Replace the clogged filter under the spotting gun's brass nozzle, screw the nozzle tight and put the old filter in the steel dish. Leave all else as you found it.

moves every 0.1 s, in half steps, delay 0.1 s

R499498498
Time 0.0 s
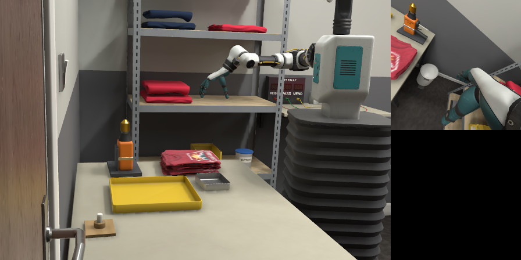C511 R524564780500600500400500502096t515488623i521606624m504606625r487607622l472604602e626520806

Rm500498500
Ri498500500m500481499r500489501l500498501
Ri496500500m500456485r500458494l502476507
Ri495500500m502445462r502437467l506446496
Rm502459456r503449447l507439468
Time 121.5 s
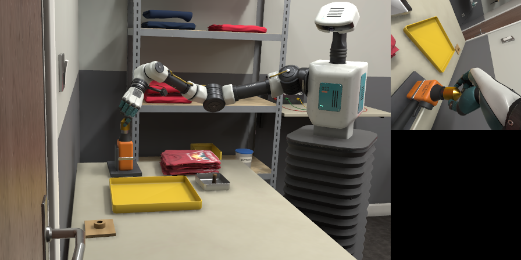C511 R436581679454589493515500401017t514524624i515569625m507543570r490540562l479539556e523560733

R501494496496580484500m500500497r500500497l500500498
R499494496493586479500
R497494497488588476500t504517496m500500497r500501497l500501498
R496494501482590474500
R497494503476586476500
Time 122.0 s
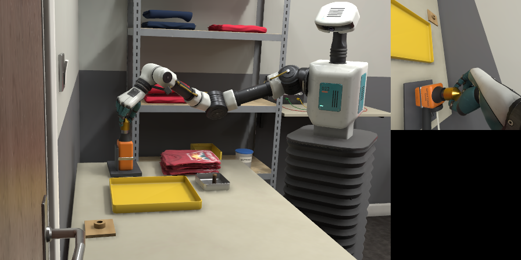C511 R436581679475595516443499418017t513524624i515569625m507543566r490540558l479540553e525567725

R498494506471586479500m500501498r499501499l500501499
R500496508465586484500
R502496509462584489500
R504496507460584495500t504518496m500501499r500501499
R506498508460584501500
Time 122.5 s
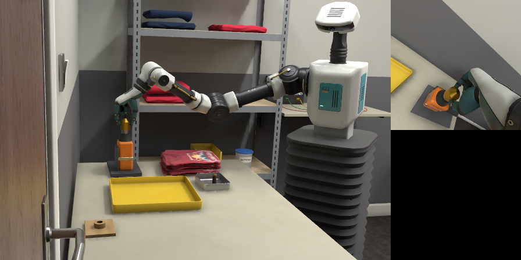C511 R435581679500600495401499484017t514524624i515568625m507544563r490542557l478541551e525568718

R509498507465586507500
R509498505468586510500
R510498501473588513500
R511498499481590515500
R509498496487592515500
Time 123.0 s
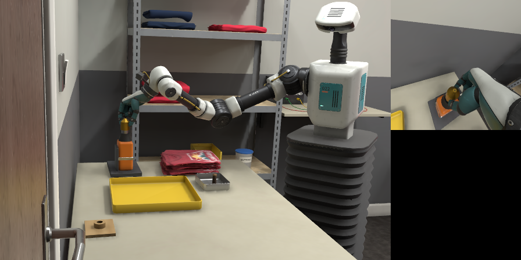C511 R436581680477593470421500562017t513524624i515568625m507545562r490542556l478541551e529575716

R507498496495586511500
R505498495498552506500
R502496499499520502500
hold
hold
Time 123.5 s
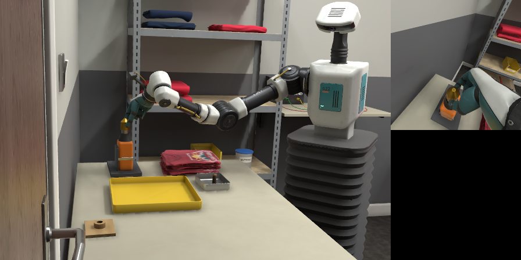C511 R437581679456588485468500595017t513524624i515568625m507545562r490542556l478541551e532572697

R504496501
Rt506517496r500501500
R502496501
hold
R504496501
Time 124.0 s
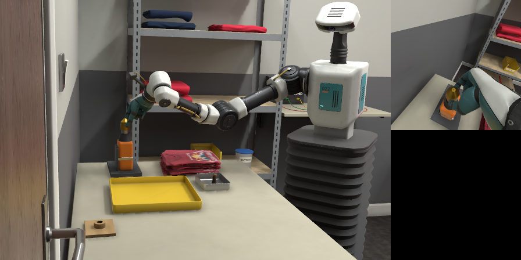C511 R437581680456588485468500595017t514524624i515568625m507545562r490543556l478541551e532572697

hold
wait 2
Ri502486496
R499496502500498500500t502508498i501493498
R499496504500494500500t500499500i500501500
R498496506500476500500t500498500i500503500
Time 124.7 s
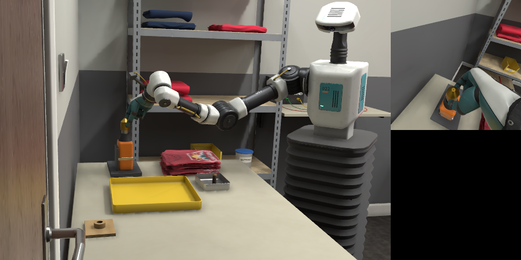C511 R437581680456589485467500594018t515523624i515569625m507545562r490543556l478541551e532573698

R496496505501456496500t500496500i500505500
R496496507507432491500t500495500i500506500m500499503r500499502l500499501
R496494505512414487500t500495500m500498507r500497504l500499503
R498492501519408483500t501498500m500499508r500497505l501497504
R497492497525408484500m499499507r500499506l501499506
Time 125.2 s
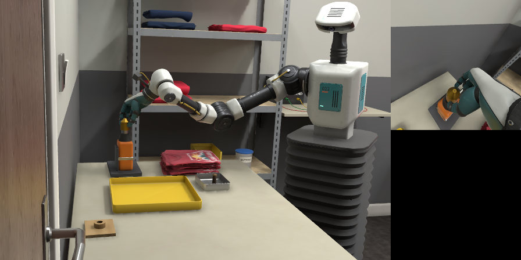C511 R436582680473592472427499568027t514518624i514575625m507544565r490542558l478540552e529576714

R498492493530410488500m499500505r500500504
R498492493536412491500t500501500i501500500r500501503l500500502
R500494492540414499500r500500502l500500502
R504496493540412505500m500500501r500500502
R508496494540412513500
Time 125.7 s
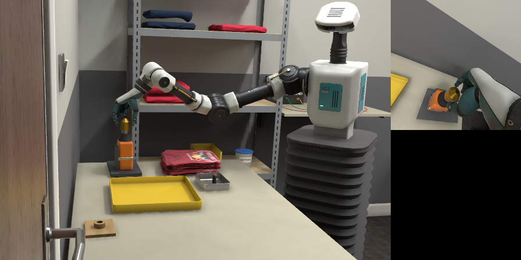C511 R435581679500600493401500490027t515518624i515576625m506543573r490541564l479539558e525568717

R507494496536412521500
R509496498533410524500
R510498501528410527500
R512498501517410528500
R513498506509406526500
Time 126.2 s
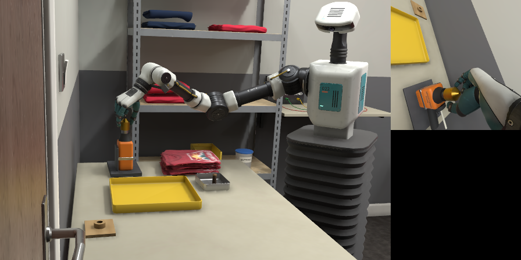C511 R436581679471594517449500414026t515518624i515576625m506543574r490541566l479539559e525566729

R510496507505412520500
R506496508501420513500
R505498505498438508500
R504496501497468503500
hold
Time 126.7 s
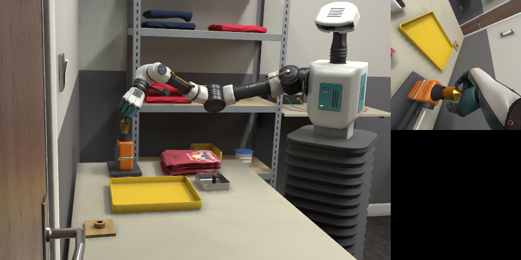C511 R436581679454588493514500401026t515518624i515576625m506543574r490541566l479539559e523560734

R506496502
hold
hold
hold
Rt500505500i500496500
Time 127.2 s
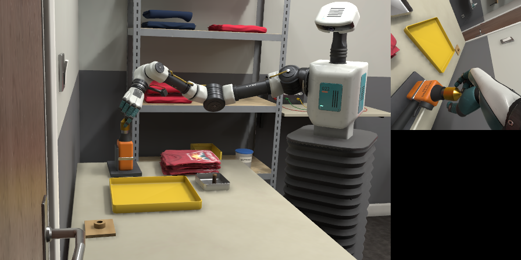C511 R436581679454588491518499402026t515518624i515576625m506543574r490541566l479539559e523560733

Ri500490500
Rt500505500
Rt500504500i500496500
Rt500501500
Rt500508498i500492498m500501499r500500499l500500499
Rt501514496i502485496m500500497r500500497l500500497
Rt501517496i502483495l501500497
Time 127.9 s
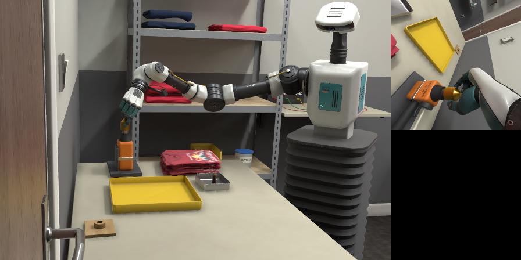C511 R436581679454588491518499402018t515523624i515569625m506543573r490541565l479539559e523560733

R504494501500504500500i502482495m500500497r500500497
R504494499501528496500m500500497r500500497l501501498
R503494497502558494500m500500497l501501498
R501494496499576489500m500500497r500500497l500500498
R499494496495584482500i503483496m500500497r500500497l500500498
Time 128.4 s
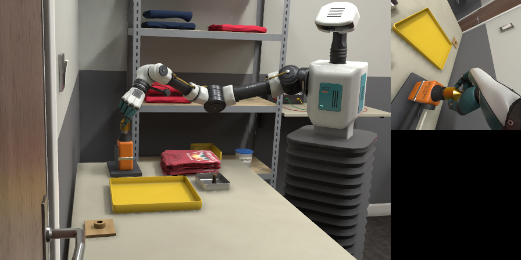C511 R436581679456590502496500400017t515524624i515568625m506543569r490541561l479540555e524562735

R497494497490588476500
R496494501486588475500m500500497r500501498l500501498
R497494503480586476500
R496494505473586478500
R498494508468586482500t502517496i502484495m500501499r499501498l500501499
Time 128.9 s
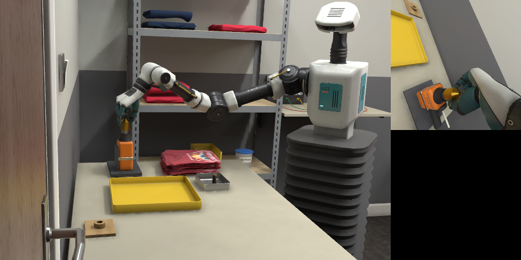C511 R436581679486598515425500434017t514523624i516568625m506543564r491541558l479540552e525567720

R502496509462584487500
R503496511461582491500
R506496510461582497500
R508496508463586504500
R510498507466586509500
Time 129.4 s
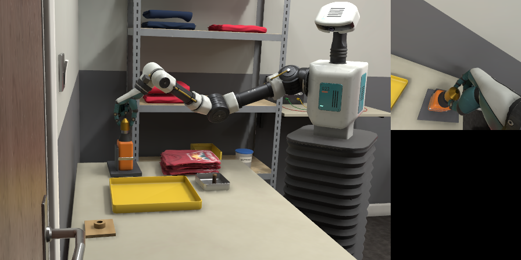C511 R435581680497598481401500516017t514523624i516568625m506544563r490542556l478541551e526571720

R511498505469586514500
R512498501477588516500
R511498499484590514500t503517496m500501499r500501500
R509498496490590512500
R509496496495572509500
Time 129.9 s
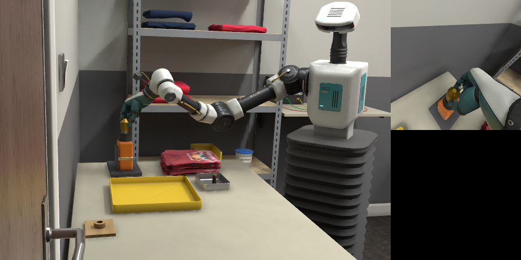C511 R436581680466590474439500579018t514523624i516567625m506545563r490542556l478541551e530576709

R505496497501534504500
hold
hold
R503496503500498500500t503513497i501488497
R503496503500492500500t501505499i500496499
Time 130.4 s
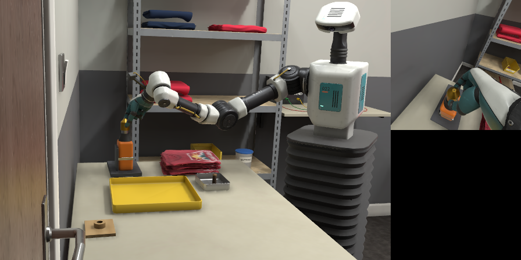C511 R436581680456589485468500595018t514523624i516568625m506545562r490543556l478542551e532572697

R501496504501476498500t500499500i500501500
R499496504501456496500t499497500i500503500
R498494506505432491500t499495500i501505500
R496494505512414487500t499496500i500506500m500499505r500499502l500500503
R496492501519408485500t500497500m500498507r500498506l500499503
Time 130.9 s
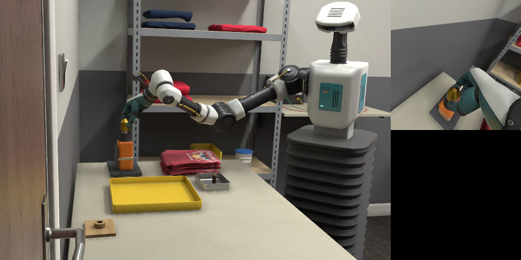C511 R436582680470591473432500574024t514519624i516572625m506545562r490543556l478542551e529576714

R495492496525408484500m500499508r500499504l501498506
R498492493530412488500t501500500m500500506l500499503
R498492493536412491500m500500505r500500502l500500503
R500494492540412499500l500500502
R504494493540414507500r500500502
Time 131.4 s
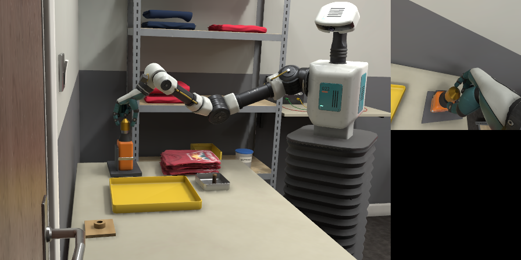C511 R435581679499599486400500506027t515517624i515575625m506544572r490541561l478540556e526569718

R508496494538414513500r500500502
R507496496536414519500r500500502l500500501
R509498498533412524500r500500502
R511496499525410528500
R512498501517408528500r500499501l501499501
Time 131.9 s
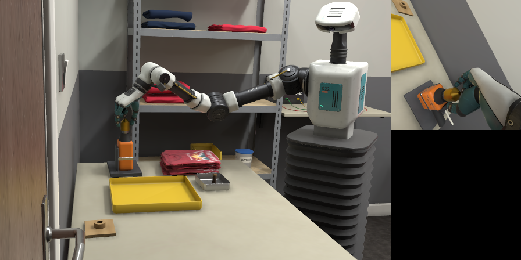C511 R436581679479596518435500424027t515517624i515575625m506543574r490541565l478540559e525567724

R513498506512408524500r500499501
R510496509505414518500
R506496508501420513500
R505496505498436508500
R506496502497468503500
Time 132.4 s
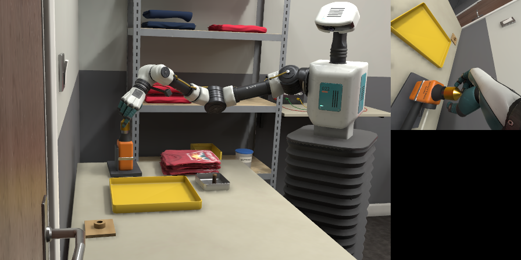C511 R436581679455589499504501400027t515517624i515575625m506543574r490540566l479539560e524561734

hold
hold
hold
hold
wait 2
R506496502
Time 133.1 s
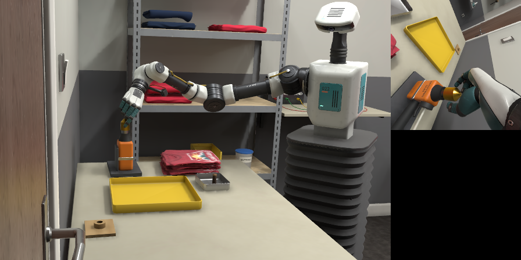C511 R436581679454588492518500402027t515517624i515575625m506543574r490540566l479539560e523560733

hold
hold
Rt500505500i499496500
Ri500491500
Rt500505500i500496500
Rt500504500i500496500
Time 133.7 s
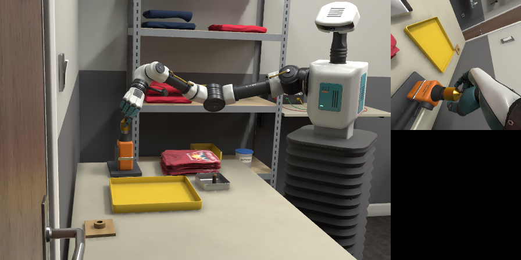C511 R436581679454588492518500402022t515521624i515572625m506543574r490540566l479539560e523560733

Rt500502500
Rt501508498i501491498m500500498r500500498l500501498
Rt501515496i502485496m500500497r500500497l501500497
Rt501516496i502483496m500500497l501500497
R504496501500504500500t501517496i502483496m500500497r500500497l501500497
R502496499501530496500m500500497r500500497
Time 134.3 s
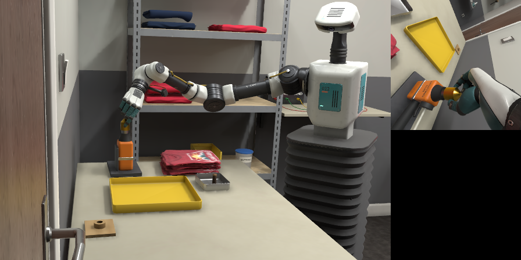C511 R436581679454588492517500401017t515523624i515568625m506543570r490540563l479539556e523560734

R501494496500560492500m500500497l500500498
R499494496499578487500m500500497r500500497l500500498
R497494495497586482500
R497494497490590478500i502483495m500500497r500501497l500501498
R496494501484588477500
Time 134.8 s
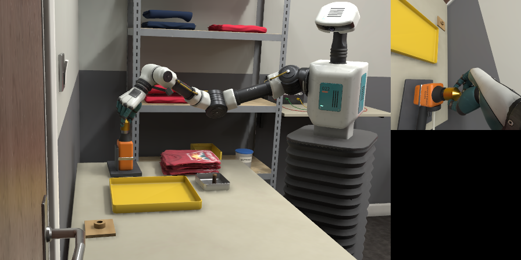C511 R436581679469594516455500410017t515523624i515568625m506544566r490540559l479539554e525566729

R495494505477586477500
R496494507471584477500m500501498r500501499l500501499
R500496508466584482500
R501496511465584486500
R503496511463584492500m500501499r499501499l500501499
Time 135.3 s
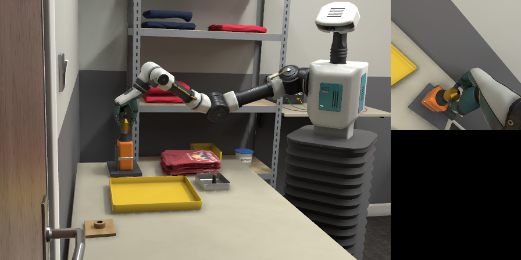C511 R435581679499600501404499471018t515523624i515568625m506544563r490541557l478541552e525567717

R506496510461582499500
R508498508463584506500
R510498507466586509500
R511498505471588513500
R512498501477588514500
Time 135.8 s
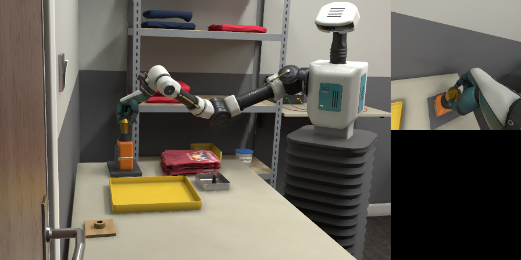C511 R436581680480594471417500556018t515523624i515568625m506545562r490542556l478542551e528574717

R511498499484588514500
R511498497490590514500
R509496496497568510500
R507496498501530504500
hold
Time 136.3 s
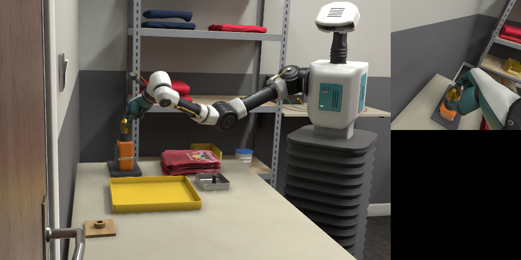C511 R436582680456588485467500594018t515523624i515568625m506545562r490542556l478542551e532573697

R503496503
Rt502516496i502485496r500501500
Rt501508499i501493499
R504496501500496500500t500499500i500501500r500499500
R503496503501484498500t500497500i500502500r500499500
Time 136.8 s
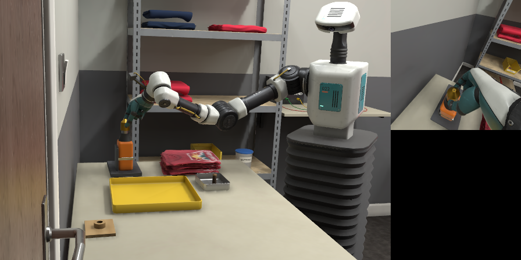C511 R436582680456588485467500594019t515523624i515569625m506545562r490543556l478542551e532573697

R501496504501464496500t500496500i500504500
R498496506504442493500t500495500i500505500m500499503r500499502l500499502
R496494505508420488500t500497500i500505500m500498507r500499503l500499503
R495492503515408483500m500499508r500499507l501498506
R494490498523406484500m500499507l500499504
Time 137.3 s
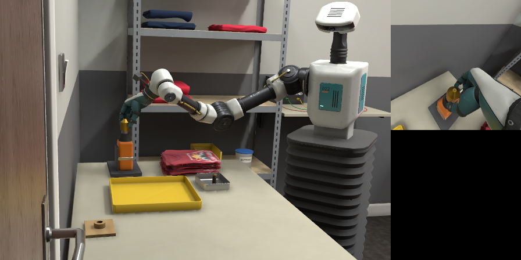C511 R436582680475593471424500566026t515518624i515575625m506544567r490541559l478541553e530576712

R495492495530410488500m500500505r500500504l500500503
R498492493534410491500r500500502l500500502
R500492492538410496500r500500502
R502494492540414505500m500500501r500500502
R506496493540414511500l501500501
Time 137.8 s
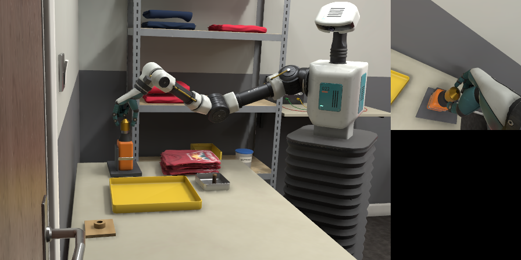C511 R436581679501600495401500485027t515517624i515576625m506543573r490540565l478540558e525568718

R507496496537414517500
R509496498533412522500
R511496499528410527500l500499501
R512498501519410528500
R511498505511410526500
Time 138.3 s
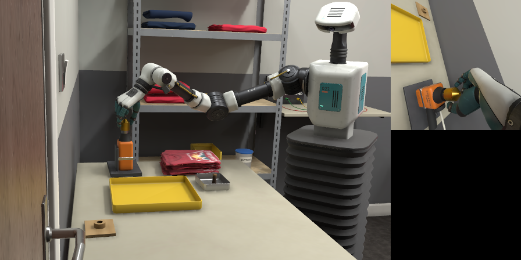C511 R436582679469594516453500412027t515517624i515576625m506543574r490540566l479539560e525567728

R510496507507412521500
R509496507503418513500
R505498505500430508500
R503496503496458505500
hold
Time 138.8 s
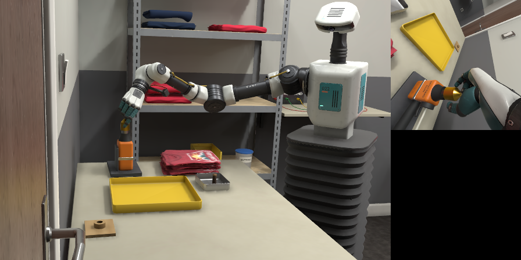C511 R436582679454588493516500401027t515517624i515576625m506543574r490540566l478539560e523561733

hold
hold
hold
Rt500507500i500493500
Rt500503500i500498500
Rt501508499i501492499m500500498r500500499l501500499
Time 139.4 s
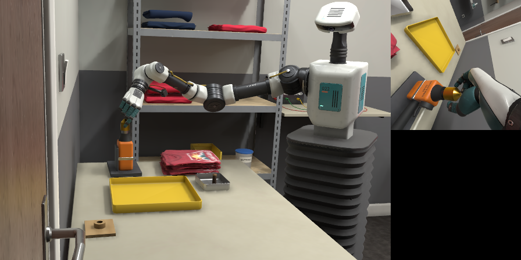C511 R436582679454588491518500402021t515521624i515572625m506543574r490540566l478539560e523560733

Rt500499500i500495500m500500501r500500501l501500500
Rt500499500i500496500m500500501
Rt500504499m500500501r500501500
Rt501512498i501491498m500500497r500500497l500500498
Ri501490497
R504496501501508498500m500500497r500500497l501500497
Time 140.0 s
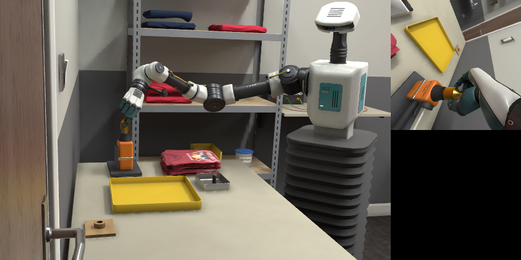C511 R436582679454588491518500402018t515523624i515569625m506543573r490540565l479539559e523560733

R504496499501536496500t500512498i501488497m500500497r500500497l501501497
R504496495502564492500i501487497m500500497r500500497
R501494496497578487500t502514497m500500497r500500497l500500498
R497494495493584481500t503515497i502485497m500500497r500500497l500500498
R496494499490588478500t503517496i502484496m500500497l500500498
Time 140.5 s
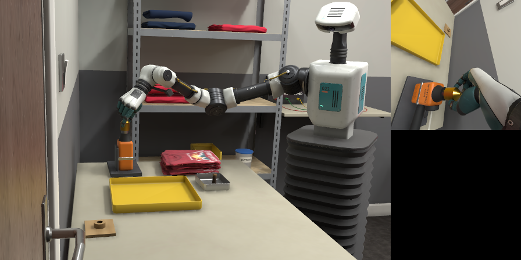C511 R436582679466593514462500408017t514524624i515569625m507543568r490540560l479540554e525566730

R496494501484588475500m500500497r500501497l500501498
R495494503478586475500m500500497l500501498
R496494505471584477500m500501498
R500496508465584484500
R501496511464582488500m500501499r499501499l500501499
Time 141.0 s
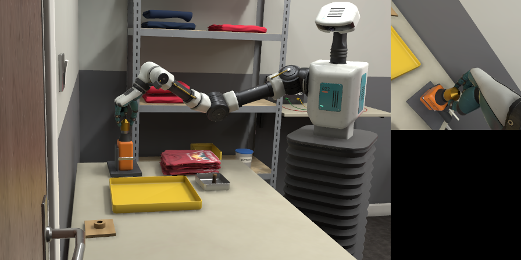C511 R436581679497600507410500457017t514524624i515568625m507544564r490541557l479541552e525567717

R503496511462584493500
R506498510461584499500
R508498508463584506500r500502499
R510498507466586509500
R511498505471588513500
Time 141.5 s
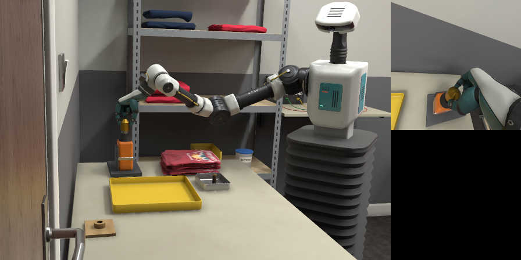C511 R436582680490596474406500535017t515524624i515568625m507545563r490543556l478542551e527571720

R510500501479588517500
R511498499485590515500
R509498496491590510500
R507498496498564508500
R506496500501526504500
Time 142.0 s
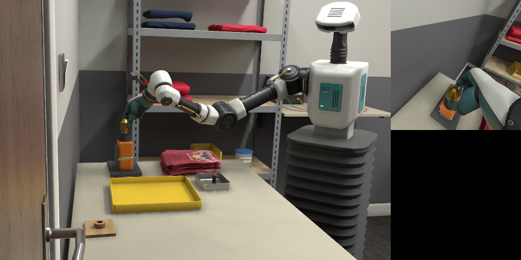C511 R436582679458589482462501593017t514524624i515568625m507545563r490543556l478542551e531574701

R503496503
hold
Rt502515496i503486496
R503496503500498500500t501507499i501494499
R503496503500494500500t500499500i500501500
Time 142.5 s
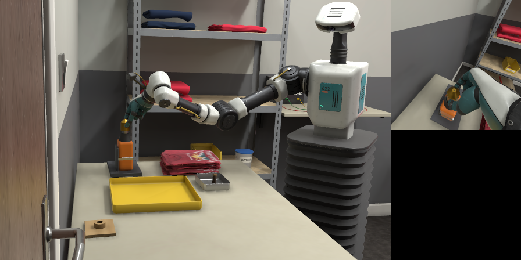C511 R437582680456588485468500595018t515524624i515568625m507545563r490543556l478542551e532573697

R501496502501480498500t500498500i499503500
R499496504501464496500t500496500i500505500
R498496506504440493500t500495500i500506500m500499504r500499502l500499501
R496494505510418488500m500499507r500498506l501498505
R495492503516410486500t500498500m500498507r500499504l500499504
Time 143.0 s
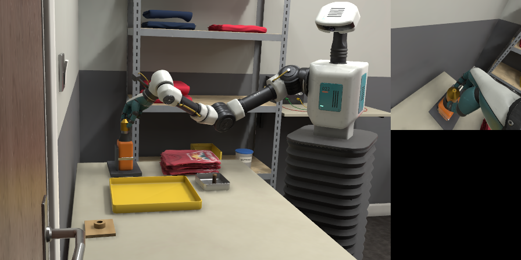C511 R436582680468591474436500577026t515518624i515574625m507544565r490543557l478541551e531576708

R496492499523406484500m500500506r500497504l500499503
R498492493531408486500t500501500m500500504r500498504l500500502
R498492491536410491500m500501503
R500494492538412496500l501500502
R502494492539414503500r500500502
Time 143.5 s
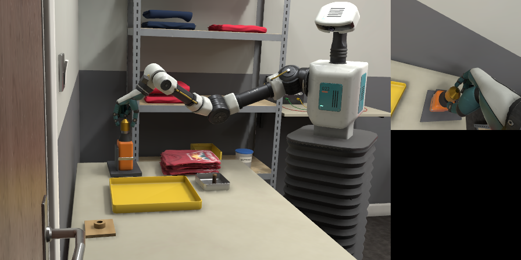C511 R436582679500599488400500502027t515518624i515576625m507543573r490539564l478540556e526570719

R504494493538412511500l500500502
R508496494538412519500m500500501l500500502
R509496498533414524500r500501501
R511496499528412527500
R512496501521410527500l501499501
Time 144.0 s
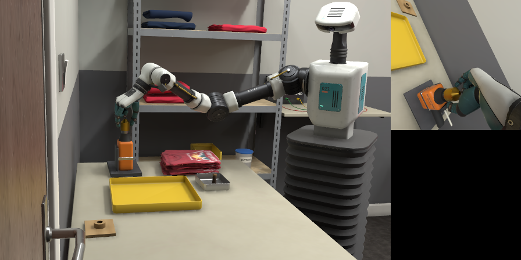C511 R436582679477596518438500422026t515518624i515576625m507544574r490540566l478540559e525568723

R511498505514408525500
R509498507505412520500
R508496508500416515500
R507496506499432510500
R506494502498464506500
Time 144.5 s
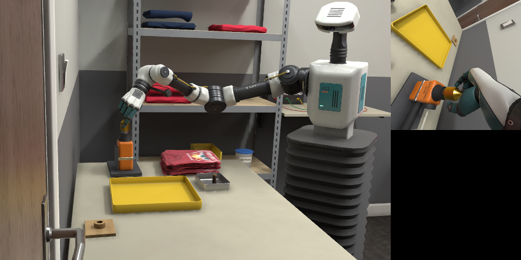C511 R436582679454589498506501400026t515518624i515576625m507544574r490540566l479539560e524562735

hold
R503496503500498500500
R503496503
hold
Rt500505500i500491500
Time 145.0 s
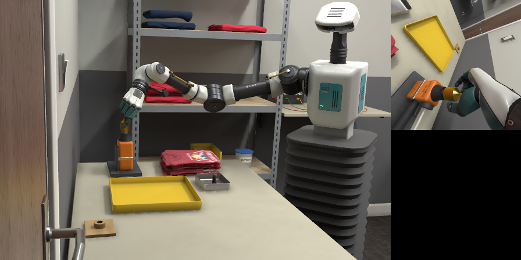C511 R436582679454588493516500401026t515518624i515576625m507544574r490540566l479539560e523560734

Ri500490500
Rt500505500i500495500
Rt500501500
Rt500505499i501494499m500500499r500500499l500500499
Rt501512497i502487497m500500497r500500497l500500498
Rt501517496i502482495l501500497
Ri502483495m500500497r500500497
R504496501501514498500t501517496i502483495m500500497r500500497l501500497
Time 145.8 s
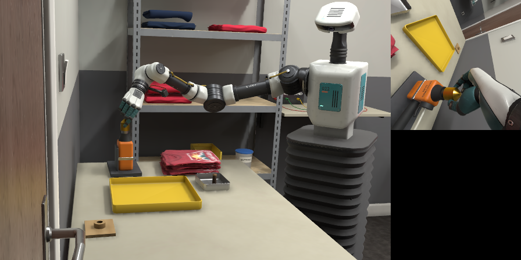C511 R436582679454588493516500401017t515523624i515568625m507544572r490540564l479539557e523560734

R502496499500544494500t502517496m500500497r500500497
R501494498499568489500m500500497r500500497l500500498
R499494498496580484500m500500497r500500497l500500498
R497494497493586481500
R496494499488586478500i503482495m500500497r500501497l500501498
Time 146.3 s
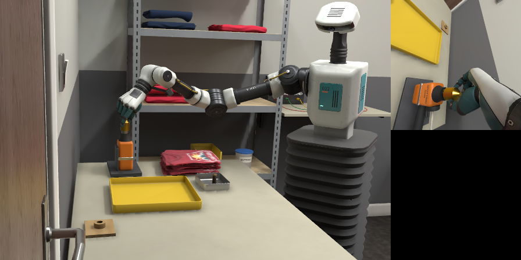C511 R436582679465593513464500407017t515524624i515568625m507544567r490540559l479539554e525565732

R497494503480586476500
R496496505476584476500m500500497
R498496508471584479500m500501498r499501499l500501499
R500496508465582484500
R502496509462582489500
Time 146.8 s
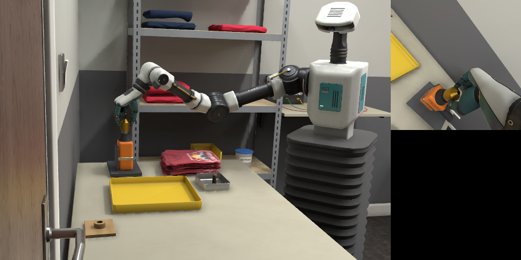C511 R435582679499600502405500469018t515523624i515568625m507545563r490541557l478541552e525567717

R506496510462584495500r500502499l500501499
R507498510462582502500
R508498508465582507500
R511498505468584510500
R512498503473586513500
